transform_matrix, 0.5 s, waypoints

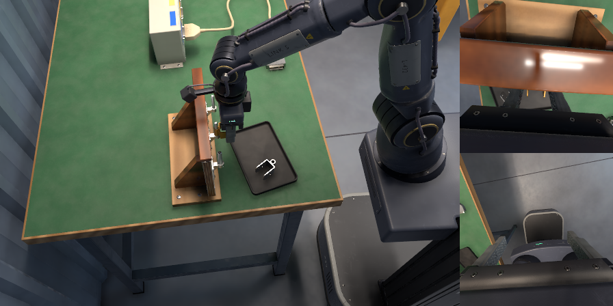R 372 61 1104, 0 0 -100, 0 -100 0, 110. L 116 571 906, -1 5 -100, 100 7 0, 44. Camera -422 564 1682, 52 1 -85, -4 -100 -4
right matrix: 1.000 -0.001 -0.002 0.372 -0.001 -1.000 -0.002 0.061 -0.002 0.002 -1.000 1.104; gripper: 0.110
left matrix: -0.071 0.997 -0.006 0.116 0.996 0.071 0.049 0.571 0.049 -0.003 -0.999 0.906; gripper: 0.044

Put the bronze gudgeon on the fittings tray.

right matrix: 1.000 -0.001 -0.001 0.372 -0.001 -1.000 -0.001 0.061 -0.001 0.001 -1.000 1.104
left matrix: -0.071 0.997 -0.005 0.116 0.996 0.071 0.056 0.572 0.056 -0.001 -0.998 0.910; gripper: 0.000
